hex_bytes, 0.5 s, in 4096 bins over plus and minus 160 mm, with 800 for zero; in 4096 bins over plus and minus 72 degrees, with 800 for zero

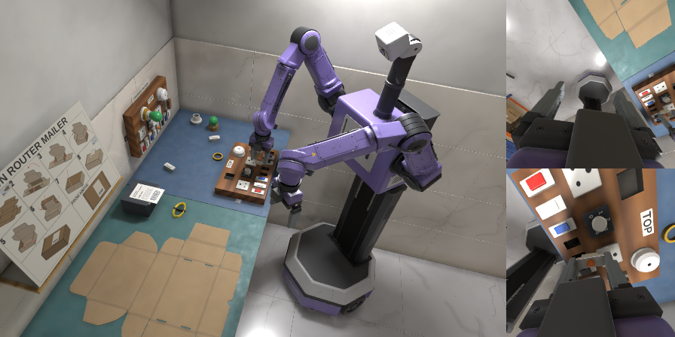R 107 1066 1171, 0 100 0, -90 0 43, 51. L 161 888 733, 0 100 0, -48 0 87, 94. Base. Camera 1162, 5 69 72, 100 -7 0

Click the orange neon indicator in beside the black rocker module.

7AB70C8B38087F573090E800800800800800800000800800800
